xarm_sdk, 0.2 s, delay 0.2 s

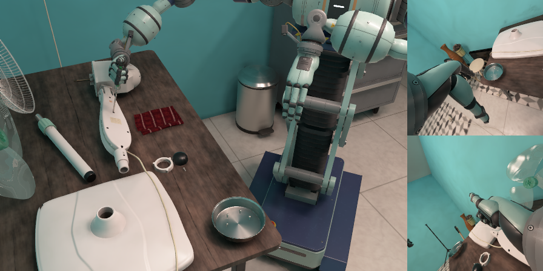R 475 -563 235, 35 92 -17, 91 -30 27, 0, tips 64 96 80, 22 54 78, 5 52 79, -12 50 76. L 517 -42 298, 0 0 -100, -100 0 0, 96, tips 15 12 123, 21 -106 124, 4 -106 125, -13 -107 122. Camera 1496 97 982, -71 -29 -64, -38 93 0
right.set_servo_cartesian([475.3, -563.3, 234.7, 122.5, -71.3, 127.9])
right.set_gripper_position(0)
right.move_thumb(63.5, 96.4, 79.8)
right.move_index(22.5, 53.9, 77.7)
right.move_middle(5.0, 52.3, 78.8)
right.move_ring(-12.3, 50.1, 75.8)
left.set_servo_cartesian([517.1, -42.1, 298.2, -179.9, 0.1, -89.9])
left.set_gripper_position(850)
left.move_thumb(15.1, 12.0, 123.1)
left.move_index(21.1, -105.7, 124.2)
left.move_middle(4.0, -106.2, 125.3)
left.move_ring(-12.5, -106.9, 121.6)

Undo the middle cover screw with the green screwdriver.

right.set_servo_cartesian([494.4, -570.6, 239.2, 103.5, -71.4, 127.2])
right.move_thumb(64.5, 95.3, 79.8)
right.move_index(22.5, 54.7, 77.9)
right.move_middle(5.0, 52.7, 79.6)
right.move_ring(-12.7, 50.4, 75.2)
left.set_servo_cartesian([517.6, -41.8, 297.9, -179.8, 0.0, -89.9])
